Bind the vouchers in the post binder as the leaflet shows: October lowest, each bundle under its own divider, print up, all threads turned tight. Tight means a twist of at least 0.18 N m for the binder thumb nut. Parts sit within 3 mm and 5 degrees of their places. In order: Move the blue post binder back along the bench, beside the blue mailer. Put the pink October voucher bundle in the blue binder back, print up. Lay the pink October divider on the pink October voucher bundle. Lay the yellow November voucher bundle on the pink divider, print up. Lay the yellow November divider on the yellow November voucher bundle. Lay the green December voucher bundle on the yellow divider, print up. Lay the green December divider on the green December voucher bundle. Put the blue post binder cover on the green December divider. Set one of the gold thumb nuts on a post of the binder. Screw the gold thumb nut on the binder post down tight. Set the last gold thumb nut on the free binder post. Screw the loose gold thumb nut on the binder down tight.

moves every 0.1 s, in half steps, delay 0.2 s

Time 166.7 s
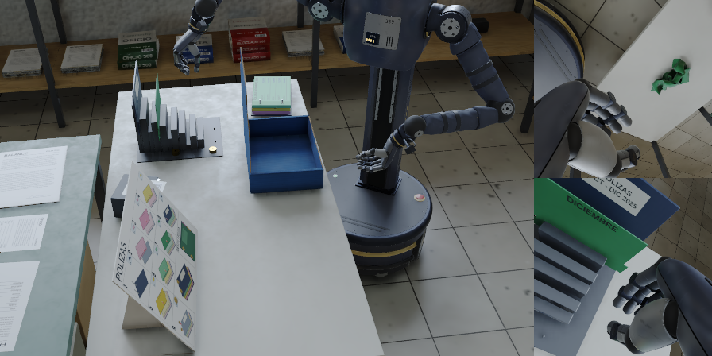C539 R434763717517598492402517492016t515531624i521562626m504562626r488563622l473565609e484687793 L579833677403521509479402502023t515472624i521434625m504434625r488433622l472431609e696794696

R441462430497498530500
R440468435496500528500
R444480440497500526500e493512437
R455506462499500517500e489522457
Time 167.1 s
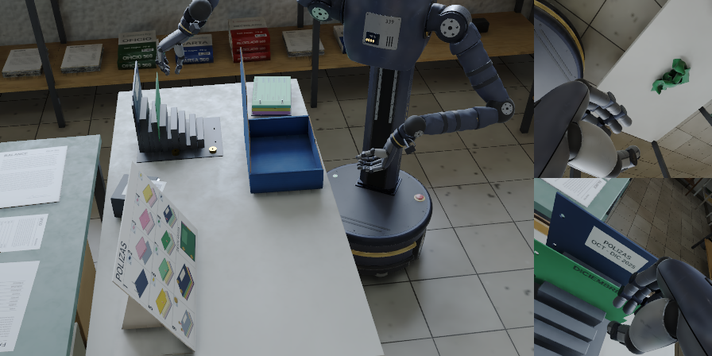C539 R420755702496599489400495491016t515531624i521562626m504562626r488563622l473565609e484685777 L579833677403521509479402502023t515472624i521434625m504434625r488433622l472431609e696794696

R469528487e489524476
R483524499
R496508501499500502500
hold
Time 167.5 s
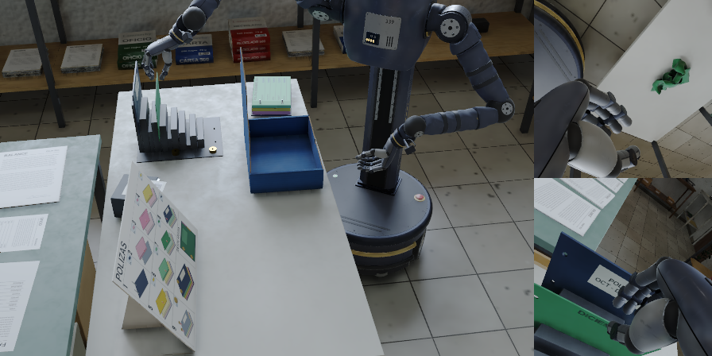C539 R410756693484598489402483492016t515531624i521562626m504562626r488563622l473565609e482688767 L579833677403521509479402502023t515472624i521434625m504434625r488433622l472431609e696794696

hold
R501512502
R502526501500502500500
R502530501
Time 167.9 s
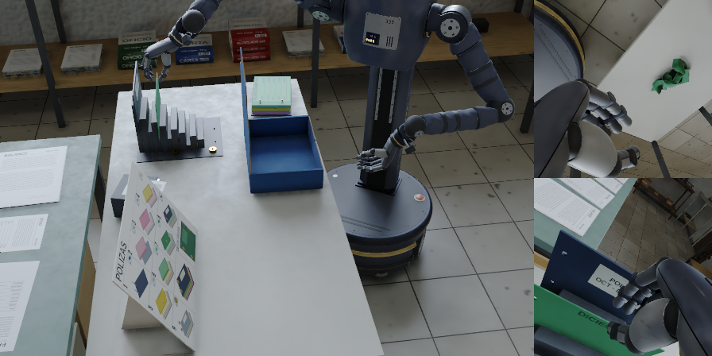C539 R410756693483598488402482492016t515531624i521562626m504562626r488563622l473565609e482689767 L579833677403521509479402502023t515472624i521434625m504434625r488433622l472431609e696794696

R500522500
R501520502
R501518502
R500512500
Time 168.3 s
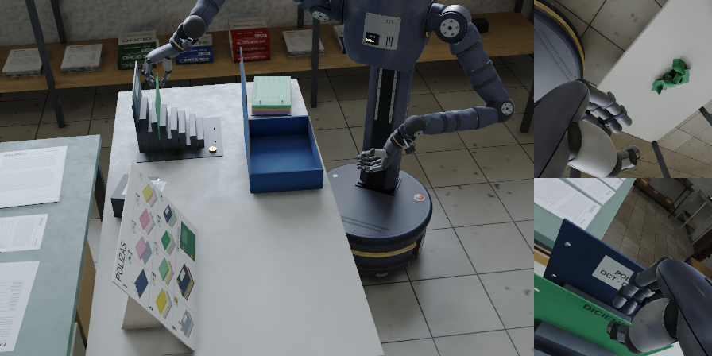C539 R410762693483598488402482492016t515531624i521562626m504562626r488563622l473565609e481691766 L579833677403521509479402502023t515472624i521434625m504434625r488433622l472431609e696794696

R500504500
hold
Rt500505500i500495500m500495500r500496500l500496500
Rt500506500m500494500r500495500
